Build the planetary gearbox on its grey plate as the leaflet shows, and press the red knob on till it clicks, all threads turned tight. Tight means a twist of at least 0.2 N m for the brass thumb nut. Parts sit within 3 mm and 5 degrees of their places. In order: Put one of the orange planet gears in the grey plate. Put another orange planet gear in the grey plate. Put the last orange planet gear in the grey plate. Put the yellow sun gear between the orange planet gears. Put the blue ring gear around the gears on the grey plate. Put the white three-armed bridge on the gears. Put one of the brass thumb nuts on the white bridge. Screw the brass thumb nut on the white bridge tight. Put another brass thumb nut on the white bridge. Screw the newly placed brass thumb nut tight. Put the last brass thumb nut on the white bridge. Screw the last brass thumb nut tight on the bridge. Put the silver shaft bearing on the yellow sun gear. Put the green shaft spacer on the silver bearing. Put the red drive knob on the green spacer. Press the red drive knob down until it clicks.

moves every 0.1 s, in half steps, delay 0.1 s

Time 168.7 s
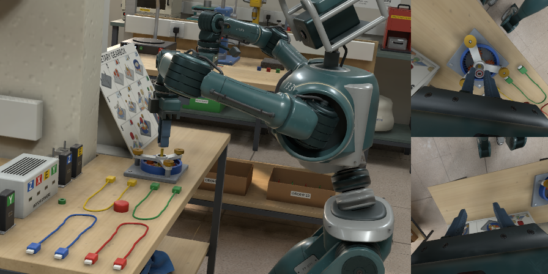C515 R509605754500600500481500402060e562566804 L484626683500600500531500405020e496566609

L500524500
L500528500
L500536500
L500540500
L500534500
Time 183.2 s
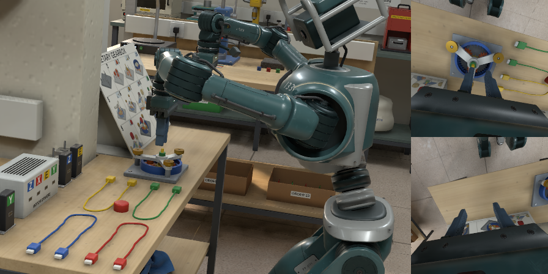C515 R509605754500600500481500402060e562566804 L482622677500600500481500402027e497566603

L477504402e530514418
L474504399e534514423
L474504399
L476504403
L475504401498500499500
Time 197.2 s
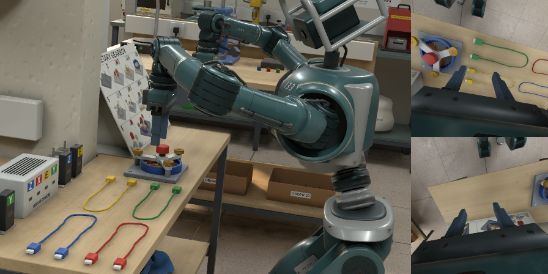C515 R509605754500600500481500402060e562566804 L483613645500600501483500402060e510566578

L494478400
L495478401498498499500
L496480404
L495480408
L495484421
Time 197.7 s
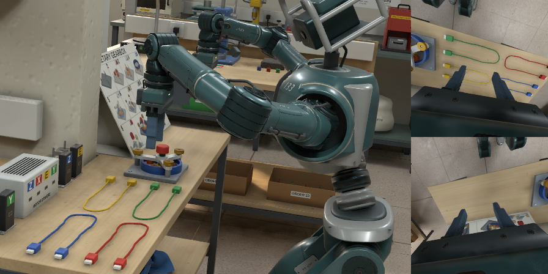C515 R509605754500600500481500402060e562566804 L481607616500600501483501401060e527573560

L497488442
L499492462
L499496482
hold
hold
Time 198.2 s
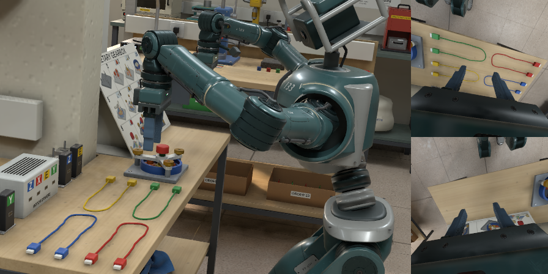C515 R509605754500600500481500402060e562566804 L481605606500600500483500401060e531575557

hold
hold
hold
hold
hold
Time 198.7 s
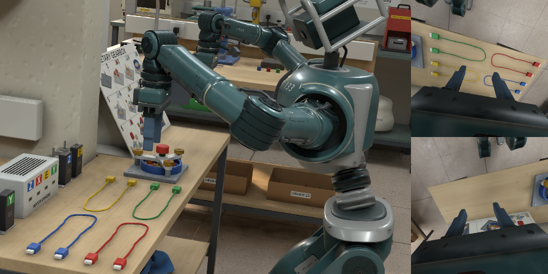C515 R509605754500600500481500402060e562566804 L481605606500600500483500401060e531575557

hold
hold
hold
hold
hold
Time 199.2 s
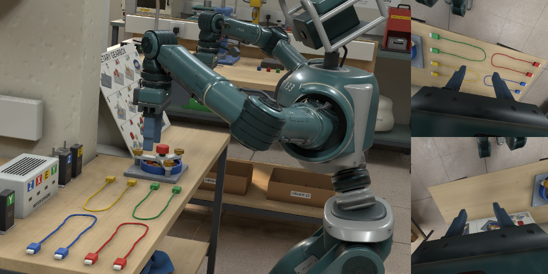C515 R509605754500600500481500402060e562566804 L481605606500600500483500401060e531575557

done
